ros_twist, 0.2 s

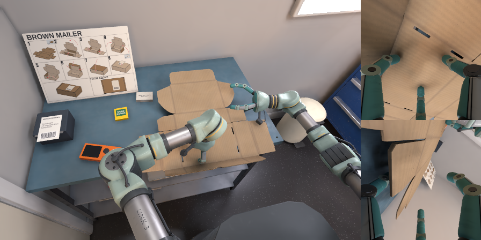R 679 -128 879, 34 93 -17, 0 18 98, 120, tips 0 -68 147, 58 34 147, -59 34 147. L 518 75 827, 23 -1 -97, 51 85 12, 98, tips 0 57 146, 49 -28 147, -49 -29 146. Base. Camera 157 260 1544, 57 -16 -81, -22 -97 4

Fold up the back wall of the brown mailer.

right_twist: {linear: {x: -0.098, y: 0.118, z: -0.004}, angular: {x: -0.11, y: -0.52, z: 0.48}}
right_gripper: {position: 0.120}
right_thumb: {thumb_x: 0.000, thumb_y: 0.000, thumb_z: 0.000}
right_index: {index_x: 0.000, index_y: 0.000, index_z: 0.000}
right_middle: {middle_x: 0.000, middle_y: 0.000, middle_z: 0.000}
left_twist: {linear: {x: 0.000, y: 0.000, z: 0.000}, angular: {x: 0.00, y: 0.00, z: 0.00}}
left_gripper: {position: 0.098}
left_thumb: {thumb_x: 0.000, thumb_y: 0.000, thumb_z: 0.000}
left_index: {index_x: -0.005, index_y: -0.001, index_z: -0.005}
left_middle: {middle_x: 0.000, middle_y: 0.000, middle_z: 0.000}
cmd_vel: {linear: {x: 0.000, y: 0.000}, angular: {z: 0.00}}
